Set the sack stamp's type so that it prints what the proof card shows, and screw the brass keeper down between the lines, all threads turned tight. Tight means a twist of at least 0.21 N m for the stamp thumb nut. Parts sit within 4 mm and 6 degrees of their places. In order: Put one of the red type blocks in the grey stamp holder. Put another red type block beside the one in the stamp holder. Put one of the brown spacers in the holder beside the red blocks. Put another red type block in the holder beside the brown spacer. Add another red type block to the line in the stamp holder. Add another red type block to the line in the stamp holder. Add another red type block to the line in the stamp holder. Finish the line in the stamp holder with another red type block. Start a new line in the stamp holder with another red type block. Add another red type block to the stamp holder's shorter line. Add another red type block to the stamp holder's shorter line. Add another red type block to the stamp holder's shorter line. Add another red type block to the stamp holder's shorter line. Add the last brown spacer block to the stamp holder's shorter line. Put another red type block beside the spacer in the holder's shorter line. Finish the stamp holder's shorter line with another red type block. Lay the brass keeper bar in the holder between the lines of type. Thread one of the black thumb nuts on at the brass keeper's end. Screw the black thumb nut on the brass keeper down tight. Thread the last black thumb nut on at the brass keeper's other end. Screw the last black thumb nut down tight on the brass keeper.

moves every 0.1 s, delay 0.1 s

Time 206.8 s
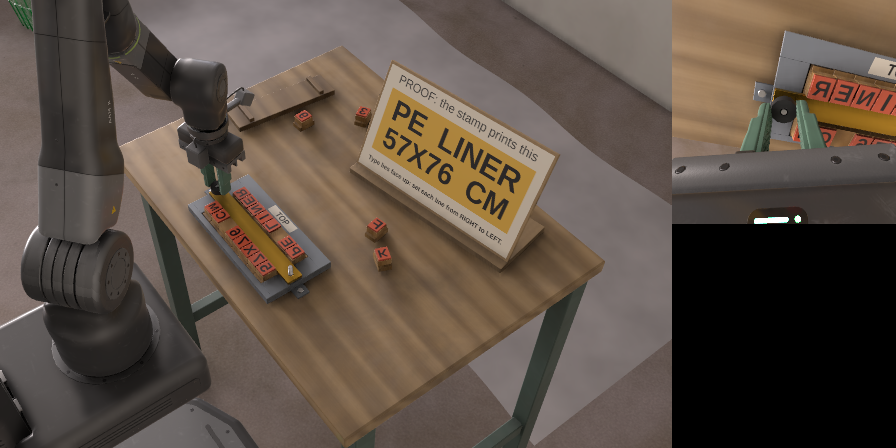C548 R450764510500600500567500425025e425623476

R500500499500558501500
R500500499500558501500
R500500499501558500500
R500500499500558500500
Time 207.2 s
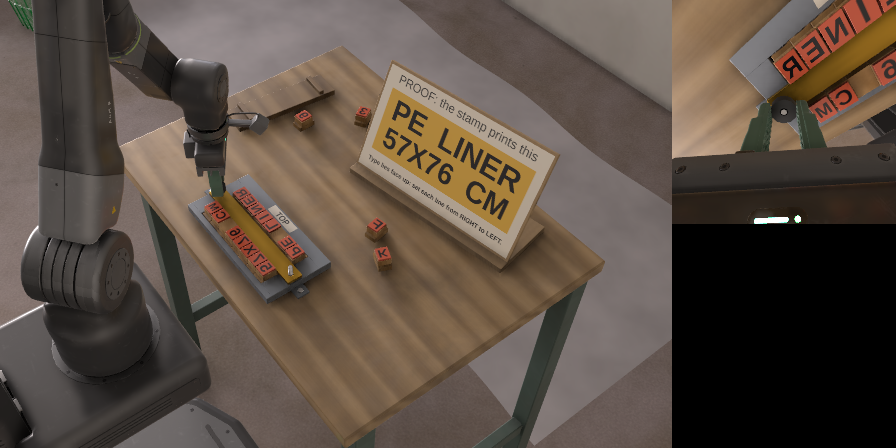C548 R450764510500600500484500401025e425623476

R500500499500558500500
R500500499500558500500
R500500499500558500500
R500500499501558500500
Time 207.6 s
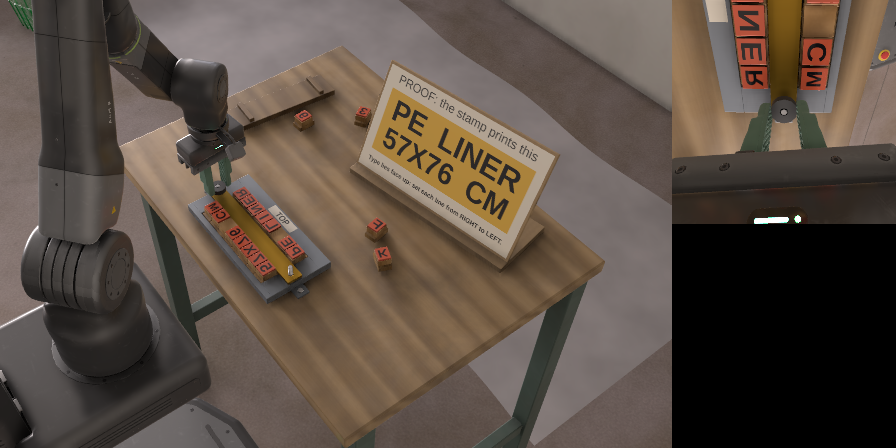C548 R450765510500600500413500450025e425623476

R500500499500554500510
R500500499500533500500
R500500499500511500500
hold
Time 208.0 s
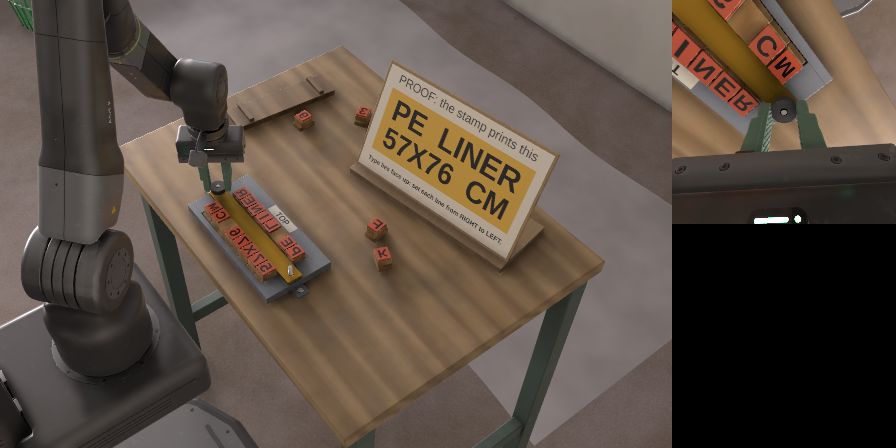C548 R450765510500600500400500500026e425623476

hold
hold
R500500500501496500500
R500500500500475500500
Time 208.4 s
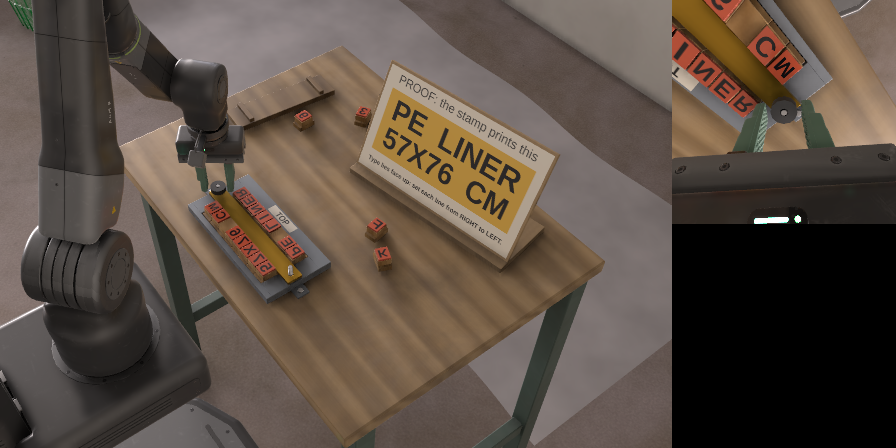C548 R449765510500600501400500498035e425624476

R500499499500453500500
R500499499500444500500
R500499499500442500500
R500500499500441500500
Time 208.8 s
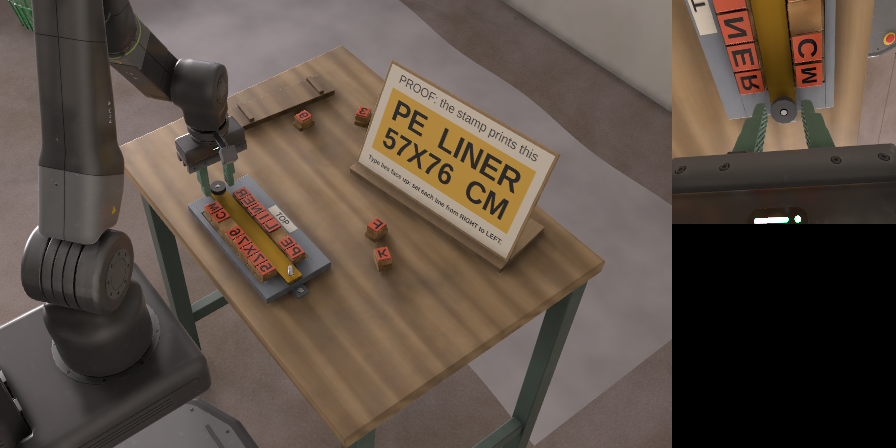C548 R449765510500600500432500427035e425624476

R500500499500442500500
R500500499500442500500
R500499500500442500500
R500499500500442500500
